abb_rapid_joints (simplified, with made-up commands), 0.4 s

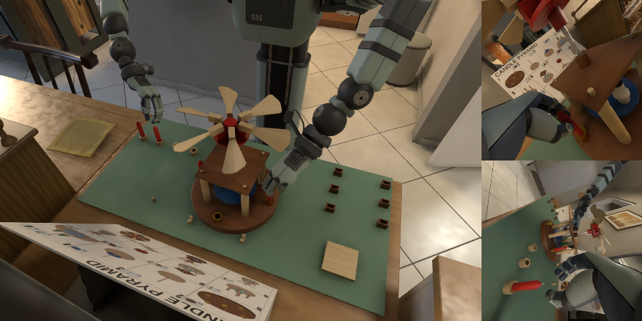R joints 115 78 44 118 14 -9 -131, 472 -235 114, 45 11 -88, 25 94 25, 26, tips 13 20 104, 20 58 105, 5 58 105, -8 33 56. L joints 122 25 13 103 -13 13 -36, 573 155 94, 10 -26 -96, -94 30 -18, 6, tips 13 -31 104, 20 -50 105, 5 -48 105, -8 -36 47. Torso joints 728. Base. Camera 968 244 646, -61 -25 -75, -36 93 -2
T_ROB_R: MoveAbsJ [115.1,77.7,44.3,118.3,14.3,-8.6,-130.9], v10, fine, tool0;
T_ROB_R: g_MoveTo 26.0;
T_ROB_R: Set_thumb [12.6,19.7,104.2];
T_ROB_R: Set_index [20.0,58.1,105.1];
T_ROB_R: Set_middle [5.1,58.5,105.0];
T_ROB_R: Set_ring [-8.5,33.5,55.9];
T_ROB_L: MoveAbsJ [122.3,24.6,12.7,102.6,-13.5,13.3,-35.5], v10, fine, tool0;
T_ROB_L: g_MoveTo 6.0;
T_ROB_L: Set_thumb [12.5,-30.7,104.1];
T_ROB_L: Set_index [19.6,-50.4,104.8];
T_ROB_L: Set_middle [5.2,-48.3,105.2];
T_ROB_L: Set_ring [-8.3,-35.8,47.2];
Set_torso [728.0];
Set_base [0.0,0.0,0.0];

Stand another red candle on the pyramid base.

T_ROB_R: Set_thumb [12.5,20.2,104.3];
T_ROB_R: Set_index [20.1,58.2,105.1];
T_ROB_R: Set_middle [5.2,58.4,104.6];
T_ROB_R: Set_ring [-7.7,33.4,55.4];
T_ROB_L: MoveAbsJ [120.7,24.5,12.6,102.0,-14.2,14.0,-36.2], v30, fine, tool0;
T_ROB_L: g_MoveTo 0.0;
T_ROB_L: Set_thumb [13.7,-43.1,99.9];
T_ROB_L: Set_index [18.2,-42.7,101.9];
T_ROB_L: Set_middle [4.9,-40.8,101.8];
T_ROB_L: Set_ring [-8.2,-35.5,47.1];
Set_base [0.0,-0.1,0.0];
